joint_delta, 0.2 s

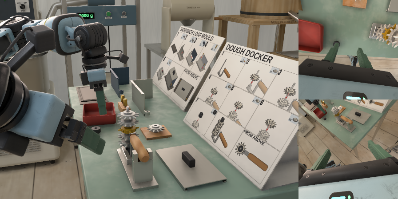R joints 102 35 -33 120 -89 88 10, 467 -85 235, 26 71 -65, 92 -38 -5, 110. L joints -12 108 52 114 -78 85 46, 459 392 102, 11 -2 -99, 15 -99 4, 55. Torso joints 344. Camera 590 -498 434, 1 94 -33, 100 -1 -1

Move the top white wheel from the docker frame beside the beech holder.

L499538519494511458447504
